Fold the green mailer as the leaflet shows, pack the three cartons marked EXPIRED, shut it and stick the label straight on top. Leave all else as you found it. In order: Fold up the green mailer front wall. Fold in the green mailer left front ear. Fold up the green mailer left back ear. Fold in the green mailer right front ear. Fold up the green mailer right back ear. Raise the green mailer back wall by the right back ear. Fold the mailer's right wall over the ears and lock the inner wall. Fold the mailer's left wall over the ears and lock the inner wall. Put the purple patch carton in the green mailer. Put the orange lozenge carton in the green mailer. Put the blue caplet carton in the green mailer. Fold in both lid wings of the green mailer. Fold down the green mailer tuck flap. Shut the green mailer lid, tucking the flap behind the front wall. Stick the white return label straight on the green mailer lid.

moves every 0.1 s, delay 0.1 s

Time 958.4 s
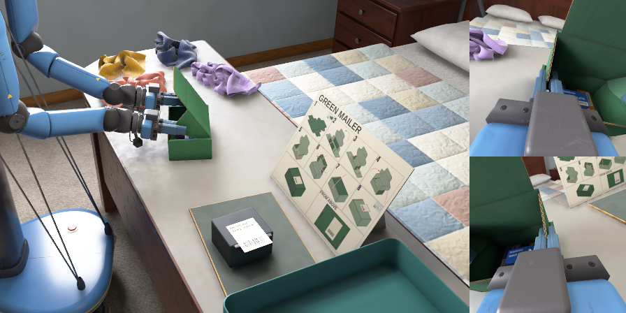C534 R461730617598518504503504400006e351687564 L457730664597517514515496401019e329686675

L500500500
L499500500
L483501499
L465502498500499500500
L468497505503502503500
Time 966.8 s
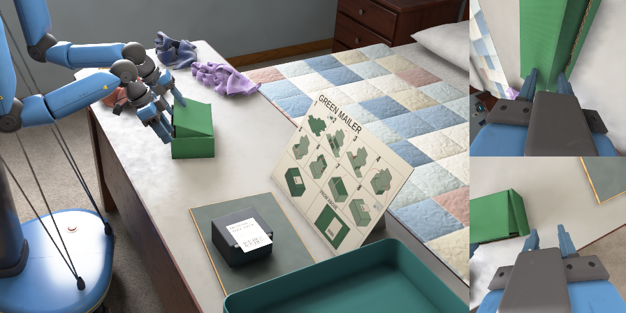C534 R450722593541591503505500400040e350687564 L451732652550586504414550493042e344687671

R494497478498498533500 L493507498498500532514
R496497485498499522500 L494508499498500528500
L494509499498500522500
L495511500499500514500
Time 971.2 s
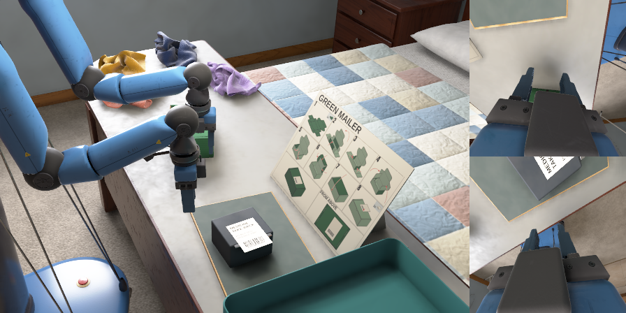C534 R471720513503600499504499400040e395685498 L474725578499600499400499496055e398681595

B527451495
B530447495
B531446495
B530447495
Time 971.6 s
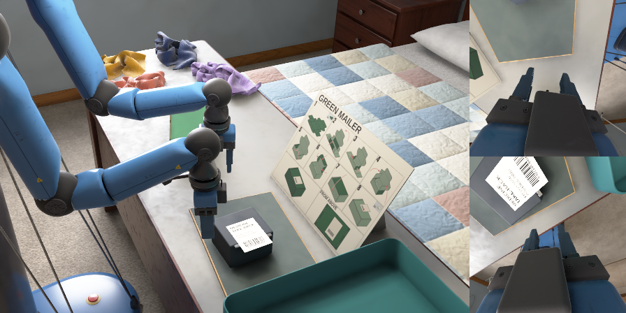C534 R485721489503600500502500400040e407685478 L488725555499600500400499497055e412681574

B529448495
B527452495
B524457495
B520465496
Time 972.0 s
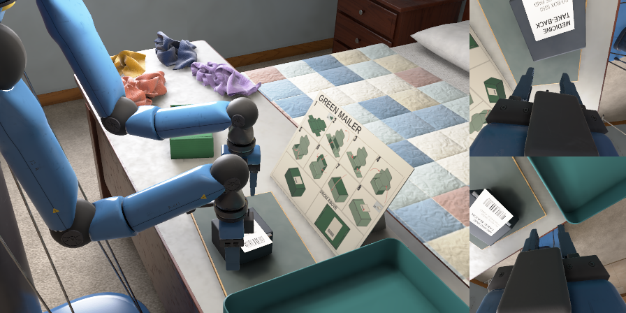C534 R499721465503600500501500400040e421685454 L503725530498600500400498499055e427681551

B514475497
B508485498
hold
hold
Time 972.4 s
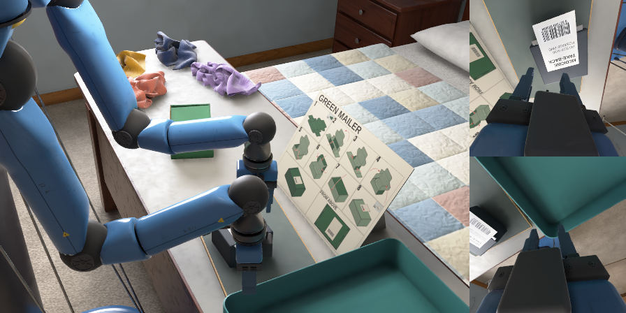C534 R506721452502600501500501400040e427685442 L511726517498600500400498500055e435681539

hold
hold
hold
R502501502503498500513 B500500500
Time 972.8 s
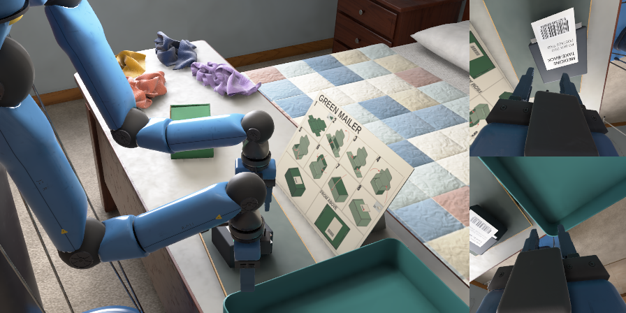C534 R505721453503600500500500400040e427685442 L510725518499600500400499500055e435681539

R509502522514488501500
R516502544527477502500
R519502553534474504500
R519503552535476506500
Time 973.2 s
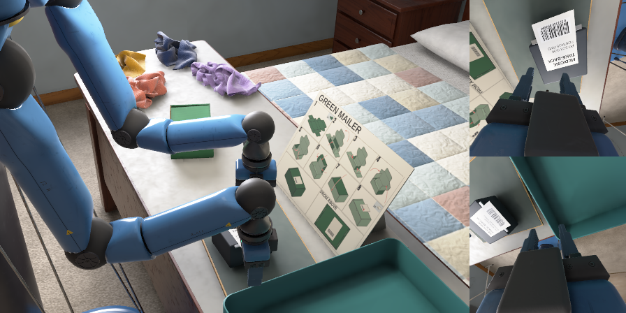C534 R509722462499598521518521404051e432683442 L510725518499600500400499500055e435681539

R514504543531483508500
R509505534526489511500
R506505531524492512500
R501505524519495512500
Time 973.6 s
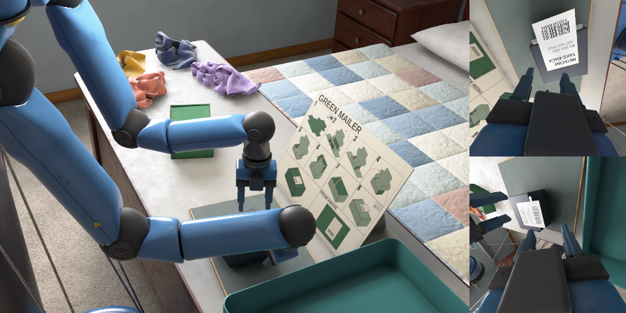C534 R515724482476576560535564432053e449677442 L510725518499600500400499500055e435681539

R497506515513498511500
R497504507507500507500
hold
hold
